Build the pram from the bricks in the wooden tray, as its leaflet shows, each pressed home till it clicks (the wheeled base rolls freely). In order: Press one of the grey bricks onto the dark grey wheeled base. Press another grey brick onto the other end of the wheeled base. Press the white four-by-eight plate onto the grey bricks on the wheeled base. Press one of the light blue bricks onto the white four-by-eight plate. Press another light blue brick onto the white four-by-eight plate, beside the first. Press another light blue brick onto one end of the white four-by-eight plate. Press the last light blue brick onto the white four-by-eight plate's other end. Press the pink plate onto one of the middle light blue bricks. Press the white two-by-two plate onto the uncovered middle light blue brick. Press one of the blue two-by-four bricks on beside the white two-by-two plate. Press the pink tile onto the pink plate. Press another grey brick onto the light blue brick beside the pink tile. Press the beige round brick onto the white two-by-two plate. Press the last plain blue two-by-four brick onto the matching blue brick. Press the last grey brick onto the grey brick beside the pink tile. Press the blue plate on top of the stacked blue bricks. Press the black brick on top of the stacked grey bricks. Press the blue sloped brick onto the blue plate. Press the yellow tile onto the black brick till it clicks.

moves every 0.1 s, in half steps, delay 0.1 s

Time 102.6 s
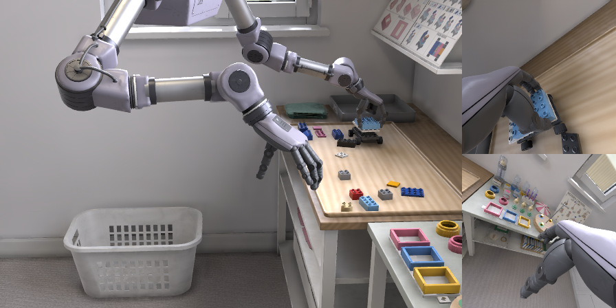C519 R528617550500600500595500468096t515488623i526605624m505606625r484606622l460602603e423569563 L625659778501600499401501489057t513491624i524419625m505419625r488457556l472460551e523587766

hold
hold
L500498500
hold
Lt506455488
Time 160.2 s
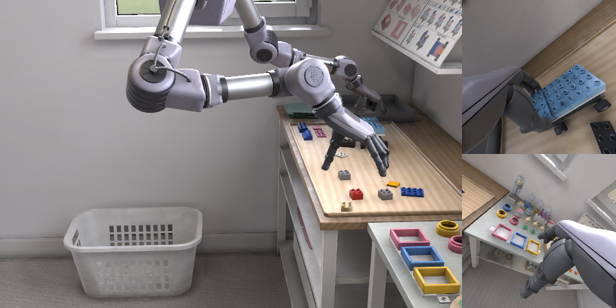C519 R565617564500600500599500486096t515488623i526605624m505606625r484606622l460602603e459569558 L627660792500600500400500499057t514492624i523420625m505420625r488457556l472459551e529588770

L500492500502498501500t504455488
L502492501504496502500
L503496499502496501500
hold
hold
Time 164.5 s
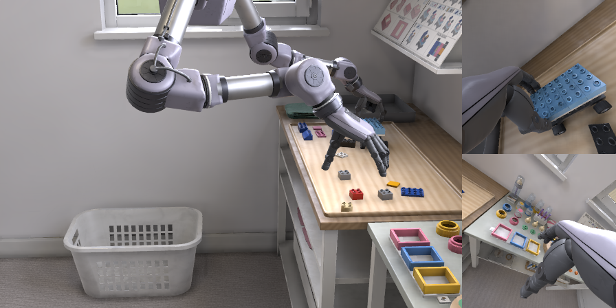C519 R565617564500600500599500486096t515488623i526605624m505606625r484606622l460602603e459569558 L627661792501600500400501497057t513492624i523420625m505420625r488457556l472459551e528589769

Lt500501500i500499500m500500501
Lm500499500
Li500499500
Lt500499500m500499500
Lt500502500i500497500m500498500
Lt501505500i501493500m500493500r500501503l500501502
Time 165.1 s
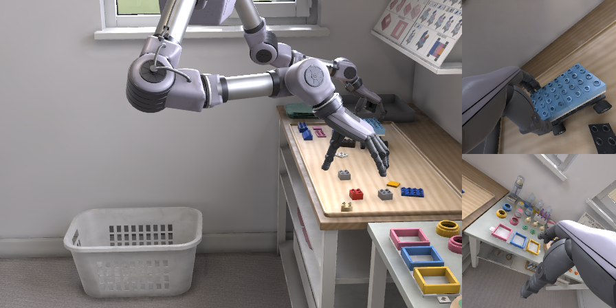C519 R565617563500600500599500486096t515488623i526605624m505606625r484606622l460602603e459569558 L627661792501600500400501497062t513495624i524418625m505417625r488457556l472459551e528589769

Lt502506500i501490500m500490500r500501505l501502505
Lt502503500i501493500m500492500r500501505l501503506
Lt501500500i500497500m500497500r500501505l500502505
Lr500501504l500501504
Lt500498500m500501500r500501504
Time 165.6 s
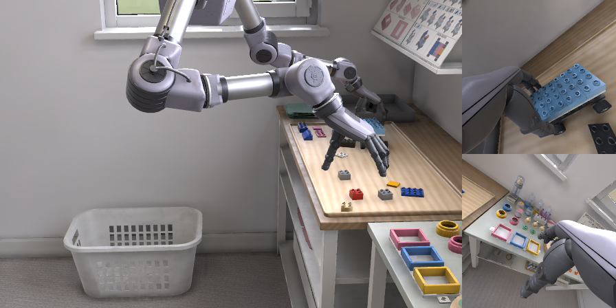C519 R565617563500600500599500486096t515488623i526605624m505606625r484606622l460602603e459569558 L627661792501600500400501497076t515499624i525408625m505408625r489459563l473463557e528589769

hold
hold
L500498500
L500496500
L499486502
L500476500
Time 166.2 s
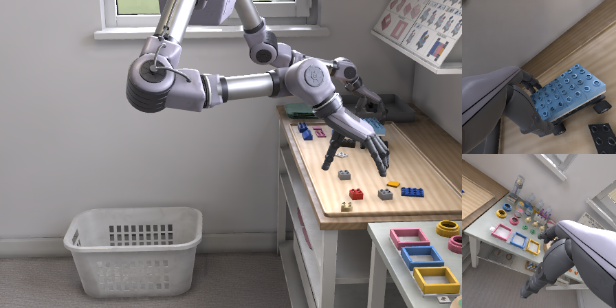C519 R565617563500600500599500486096t515488623i526605624m505606625r484606622l460602603e459569558 L627661792501600500400501497074t515498624i525408625m505409625r489459566l473463559e528589769

L500470500
L498468499
L498480499
L500492500
hold
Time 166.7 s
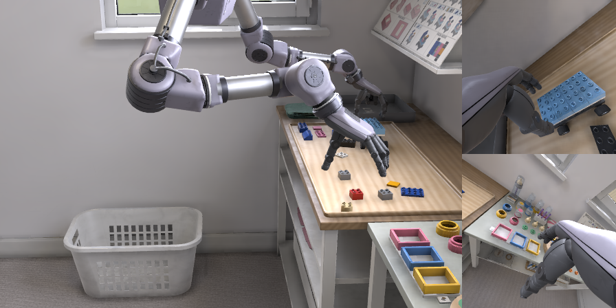C519 R565617564500600500599500486096t515488623i526605624m505606625r484606622l460602603e459569558 L627654792501600500400501497074t515498624i525408625m505409625r489459566l473463559e525588772

hold
hold
Lt500501501i500498501m500506499
Lt500506501i501494501m500526490
Lt500511500i501490500m500540473
Lt500512498i501490498m500537457
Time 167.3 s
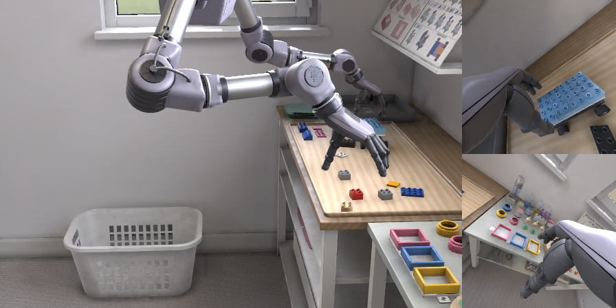C519 R565617563500600500599500486096t515488623i526605624m505606625r484606622l460602603e459569558 L627654792501600500400501497073t515500625i525405626m505419623r489459566l473463559e525588772

Lm500521465
hold
Lm500502493
Lm500501495
Lm500500496
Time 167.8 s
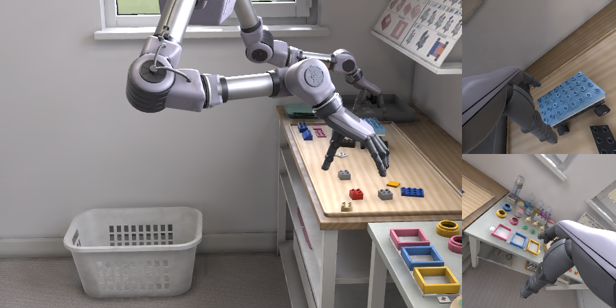C519 R565617563500600500599500486096t515488623i526605624m505606625r484606622l460602603e459569558 L627654792501600500400501497069t515512623i525399626m505456578r489459566l473463559e525588772

hold
hold
L490492506499486502500t500496501i500498499
L478486512500472500500t500490502i500502500
L469490513502466501500t500490502i499505500
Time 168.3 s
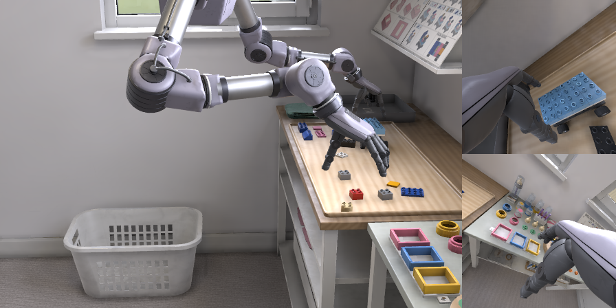C519 R565617563500600500599500486096t515488623i526605624m505606625r484606622l460602603e459569558 L625653792500600499401500490066t515510623i525401626m505456575r489459566l473463559e524588773

L467496512500462500500t500492501i499506499
L469498513500462500500t500495500i500503498
L468500515500462500500i500502498
L468502515500462500500t500496500i500499499
L469504513500462500500t500497499i500502499
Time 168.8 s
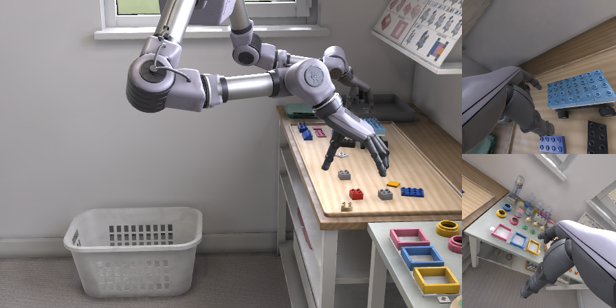C519 R565617563500600500599500486096t515488623i526605624m505606625r484606622l460602603e459569558 L616652796501600500410500456051t515499625i525409626m505456575r489459566l473463559e515590773

L468504515502462501500t500494500i499507500m500500499
L468504515502462501500t500499500i500501500
L469504513500462500500t500501500i500499500
L466506514499462502500
L466506514499462502500m500500501
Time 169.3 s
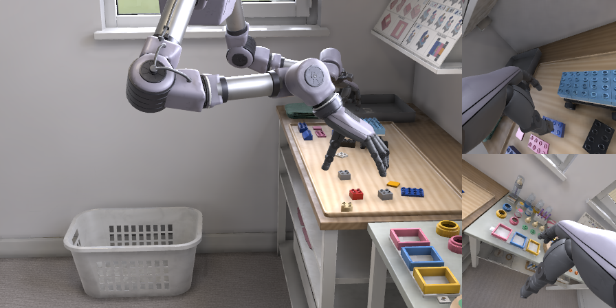C519 R565617563500600500599500486096t515488623i526605624m505606625r484606622l460602603e459569558 L608653800501600500431501428047t515496624i524411625m505456574r489459566l473463559e510592772

L468506515502462501500
L469508513502462501500
L469510513499462502500
L468510515499462502500
L468510515502462501500
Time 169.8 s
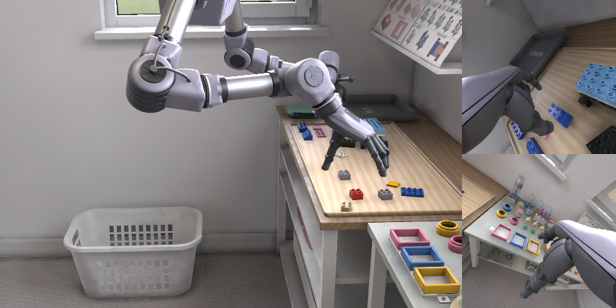C519 R565617563500600500599500486096t515488623i526605624m505606625r484606622l460602603e459569558 L599655804500600500461500408048t515496624i524411625m505456575r489459566l473463559e508593771

L469512513502462501500
L469514513500462500500
L468514515500462500500
L468516515500462500500
L469520513499462502500
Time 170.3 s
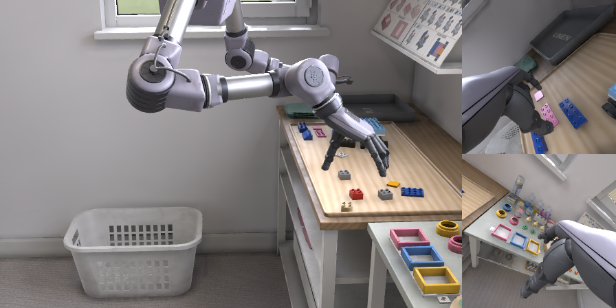C519 R565617564500600500599500486096t515488623i526605624m505606625r484606622l460602603e459569558 L590658808500600500496500400048t515496624i524411625m505456575r489459566l473463559e509594769

L470524514499464502500
L476530512500472500500
L482532509502480501500
L490520502502488501500
L498506499500496500500
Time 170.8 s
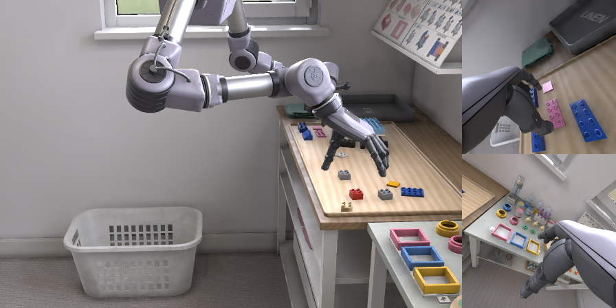C519 R565617563500600500599500486096t515488623i526605624m505606625r484606622l460602603e459569558 L584665811500600500522500403048t515496624i524411625m505456575r489459566l473463559e512594767

hold
hold
hold
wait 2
L503512495500502500500
L505524489500504500500
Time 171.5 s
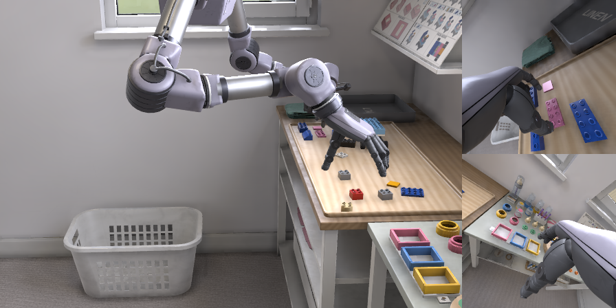C519 R565617563500600500599500486096t515488623i526605624m505606625r484606622l460602603e459569558 L583666811500600500523500403048t515496624i524411625m505456575r489459566l473463559e512594767

L503536490
L501542498
L500538500
L501526498
L500512500
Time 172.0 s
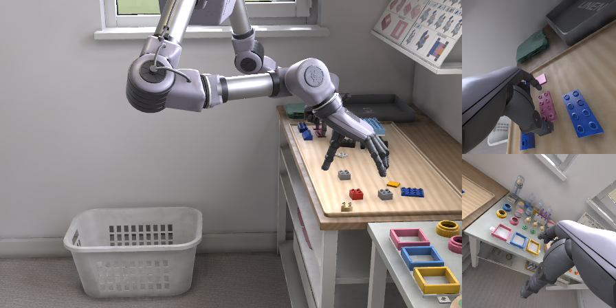C519 R565617563500600500599500486096t515488623i526605624m505606625r484606622l460602603e459569558 L584675809500600500521500402048t515496624i524411625m505456575r489459566l473463559e517595762

Li500501500
hold
Lt501499500
Lt501497498i500501497
L499508497t501494493i500505493
L498510499t501490489i500508489
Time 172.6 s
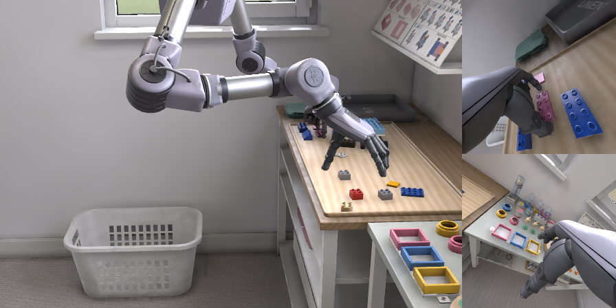C519 R565617564500600500599500486096t515488623i526605624m505606625r484606622l460602603e459569558 L584676809500600500521500402048t515497623i524413624m505456575r489459566l473463559e517595762

L497510501t501489487i500505493
Lt500496496
Lt500498504i500505502m500500498r500500499l500500499
Lm500500497r500500498
Lt500495499i499507497l500499498
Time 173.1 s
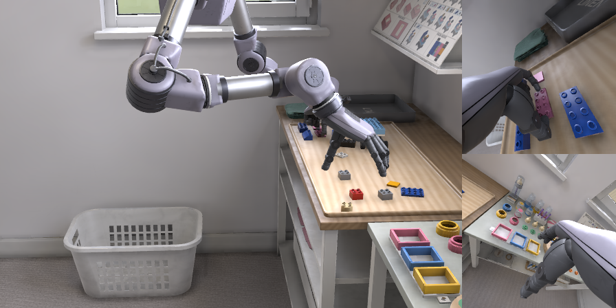C519 R565617564500600500599500486096t515488623i526605624m505606625r484606622l460602603e459569558 L584677810500600500521500402035t515488615i524419616m505456574r489459565l473463559e518595761

Lt501494497m500500498r500500498
Li500506496m500500498r500500498l500499498
Lt501493499m500500498
Lt501492499i500509498m500500498r500500498
L499494497l500500499
L499484497t500490499i499510498m500500498
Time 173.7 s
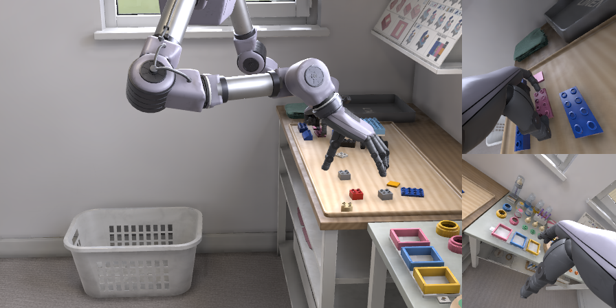C519 R565617564500600500599500486096t515488623i526605624m505606625r484606622l460602603e459569558 L584677810500600500521500402035t515488613i524420614m505456570r489459562l473462556e518595761

L504466497500504500500
L509452496500510500500t501488498i499511497r500499499l500500499
L518444487500520500500
L529444479500530500500t502487497i499513496m500500499r500499498l500499498
L535450475500534500500
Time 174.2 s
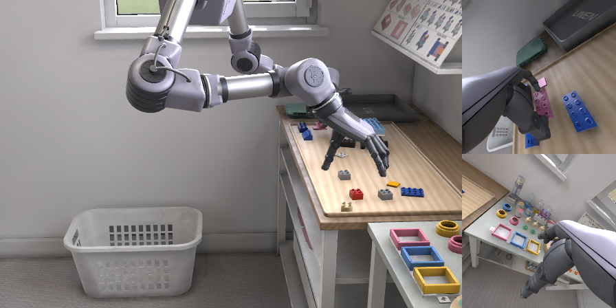C519 R565617564500600500599500486096t515488623i526605624m505606625r484606622l460602603e459569558 L586668808500600500514500401034t514487614i524420614m505456568r488459560l473462555e513595764

L533462474499536502500t502485497i499515496m500500498
L534468472500538500500
L534474472500538500500t503483497i499516495r500500499l500500499
L534480472500536500500
L536482473498536499500t503482496i499518494m500499499
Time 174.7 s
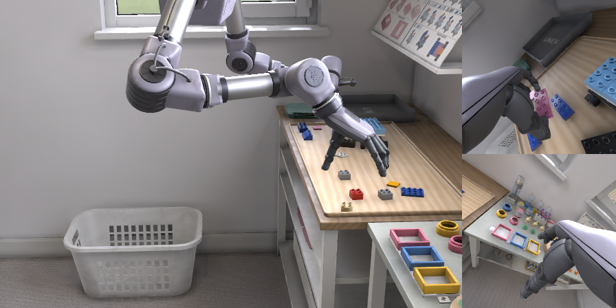C519 R565617563500600500599500486096t515488623i526605624m505606625r484606622l460602603e459569558 L595657801499600500480500402034t514488613i524420614m505456566r488458559l472461553e510595765

L536482473498536499500
L534484472500536500500t502480496i498519494m500499499r500499499l500500499
L534488472500536500500
L533490474498536499500t502478495i498521493m500500499r500499498l500499499
L535490475498536499500
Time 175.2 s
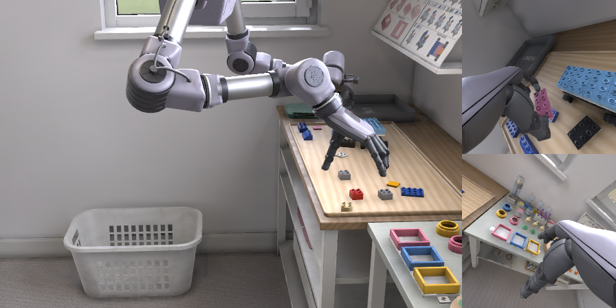C519 R565617563500600500599500486096t515488623i526605624m505606625r484606622l460602603e459569558 L605653793499600500448500414035t514488614i524420614m505455565r488457557l472461552e510596764

L536490473501536498500
L535492471500536500500
L533496474498536499500
L533496474498536499500
L533498474500536500500
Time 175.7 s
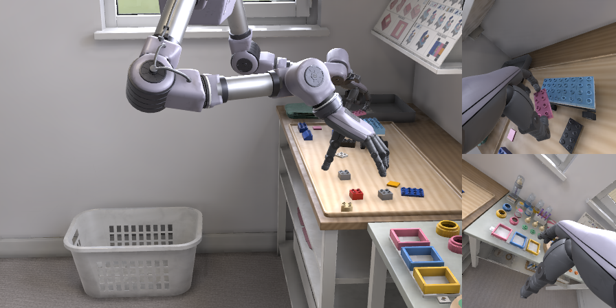C519 R565617563500600500599500486096t515488623i526605624m505606625r484606622l460602603e459569558 L614651786499600500422500437035t514487614i524420614m505455564r488457556l472460551e514596763

L534500472500536500500
L534502472498536499500t504478495m500500499l500500499
L534506472498536499500
L533512474498536499500
L526518480500528500500
